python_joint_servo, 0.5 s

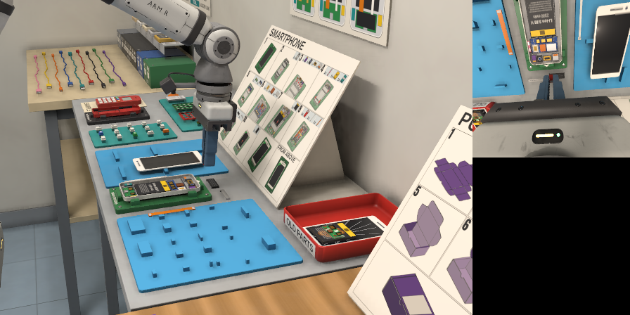R joints -5 26 97 0 62 3, 577 42 63, -9 0 -100, -2 100 0, 7. Torso joints 340. Base. Camera 309 -1012 492, 27 89 -37, 96 -30 0
arm.servo_j([-0.080, 0.449, 1.695, 0.004, 1.091, 0.056])
arm.gripper.move(0.007)
torso.move(0.340)
base.move(0.000, 0.000, 0.000)

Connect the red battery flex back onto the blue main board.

arm.servo_j([-0.065, 0.299, 1.968, 0.002, 0.972, 0.043])
arm.gripper.move(0.004)
